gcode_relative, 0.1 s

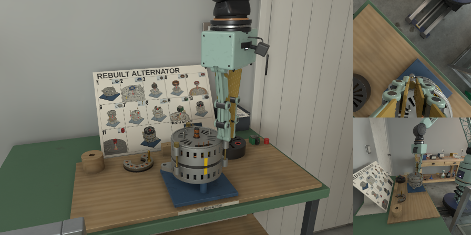R 847 207 183, -1 0 -100, -60 80 0, 12. Camera 245 492 470, 90 -23 -36, -26 -97 -2

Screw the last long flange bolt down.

G91 G1 X0.0 Y0.0 Z0.0 A0.0 B0.0 C0.0 S23.9
